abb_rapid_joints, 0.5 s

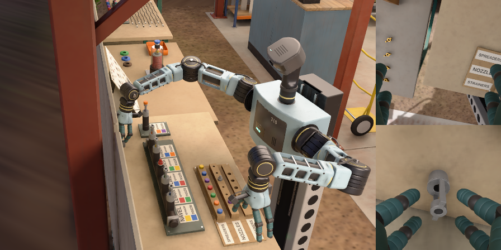R joints 106 61 -117 72 -78 65 91, 584 -438 935, 25 3 -97, -13 99 0, 40, tips 19 -28 131, 19 28 131, -19 28 131, -19 -29 131. L joints 135 65 -117 87 -73 106 -70, 463 400 1126, 0 0 -100, 0 -100 0, 112, tips 19 66 131, 19 -66 131, -19 -66 131, -19 66 131. Torso joints 678. Base. Camera 1113 1166 2076, -40 -74 -54, -89 45 5
T_ROB_R: MoveAbsJ [106.0,60.6,-117.4,71.9,-78.5,64.8,91.2], vmax, fine, tool0;
T_ROB_R: g_MoveTo 40.2;
T_ROB_R: Set_thumb [18.9,-28.0,131.1];
T_ROB_R: Set_index [18.6,28.4,130.7];
T_ROB_R: Set_middle [-18.6,28.2,130.9];
T_ROB_R: Set_ring [-18.6,-28.6,131.0];
T_ROB_L: MoveAbsJ [135.1,64.7,-116.6,86.6,-72.7,105.9,-70.1], vmax, fine, tool0;
T_ROB_L: g_MoveTo 111.7;
T_ROB_L: Set_thumb [18.6,66.1,131.0];
T_ROB_L: Set_index [18.6,-66.1,131.0];
T_ROB_L: Set_middle [-18.6,-66.1,131.0];
T_ROB_L: Set_ring [-18.6,66.1,131.0];
Set_torso [677.9];
Set_base [0.0,0.0,0.0];

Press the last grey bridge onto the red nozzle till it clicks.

T_ROB_R: MoveAbsJ [101.9,59.0,-117.5,70.0,-78.3,60.8,90.9], vmax, fine, tool0;
T_ROB_R: g_MoveTo 40.0;
T_ROB_R: Set_thumb [18.9,-27.6,130.6];
T_ROB_R: Set_index [18.6,27.9,130.7];
T_ROB_R: Set_middle [-18.6,28.5,130.5];
T_ROB_R: Set_ring [-18.6,-28.7,131.0];
Set_base [0.0,-0.1,0.0];
